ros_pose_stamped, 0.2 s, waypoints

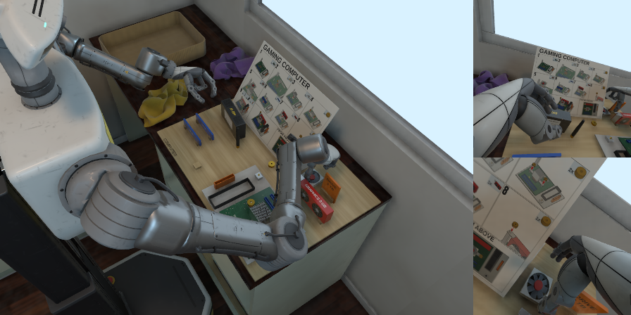R 728 -107 78, -5 6 -100, 100 8 -5, 89, tips 10 -2 134, 25 103 135, 7 103 135, -11 43 71. L 530 301 185, 13 -76 -64, -98 -18 0, 32, tips 15 -26 134, 26 -75 135, 7 -75 136, -11 -44 71. Base. Camera 81 -602 1133, 33 51 -79, 84 -54 0
right_pose: {position: {x: 0.7276, y: -0.1066, z: 0.0780}, orientation: {x: -0.677, y: -0.735, z: -0.004, w: 0.041}}
right_gripper: {position: 0.0891}
right_thumb: {thumb_x: 0.0100, thumb_y: -0.0019, thumb_z: 0.1339}
right_index: {index_x: 0.0254, index_y: 0.1034, index_z: 0.1354}
right_middle: {middle_x: 0.0066, middle_y: 0.1034, middle_z: 0.1352}
right_ring: {ring_x: -0.0107, ring_y: 0.0434, ring_z: 0.0713}
left_pose: {position: {x: 0.5299, y: 0.3011, z: 0.1850}, orientation: {x: 0.694, y: -0.581, z: 0.326, w: 0.274}}
left_gripper: {position: 0.0322}
left_thumb: {thumb_x: 0.0146, thumb_y: -0.0262, thumb_z: 0.1341}
left_index: {index_x: 0.0260, index_y: -0.0747, index_z: 0.1352}
left_middle: {middle_x: 0.0069, middle_y: -0.0745, middle_z: 0.1356}
left_ring: {ring_x: -0.0107, ring_y: -0.0436, ring_z: 0.0709}
base: {forward: 0.0000, left: 0.0000, turn_left: 0.000}

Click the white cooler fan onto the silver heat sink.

right_pose: {position: {x: 0.7260, y: -0.0997, z: 0.0480}, orientation: {x: -0.679, y: -0.733, z: -0.005, w: 0.041}}
right_thumb: {thumb_x: 0.0098, thumb_y: -0.0018, thumb_z: 0.1339}
right_index: {index_x: 0.0254, index_y: 0.1033, index_z: 0.1354}
right_middle: {middle_x: 0.0068, middle_y: 0.1033, middle_z: 0.1352}
right_ring: {ring_x: -0.0107, ring_y: 0.0433, ring_z: 0.0714}
left_pose: {position: {x: 0.5297, y: 0.3011, z: 0.1851}, orientation: {x: 0.692, y: -0.585, z: 0.322, w: 0.274}}
left_gripper: {position: 0.0319}
left_thumb: {thumb_x: 0.0143, thumb_y: -0.0255, thumb_z: 0.1340}
left_ring: {ring_x: -0.0107, ring_y: -0.0436, ring_z: 0.0710}
base: {forward: -0.0001, left: -0.0001, turn_left: -0.001}
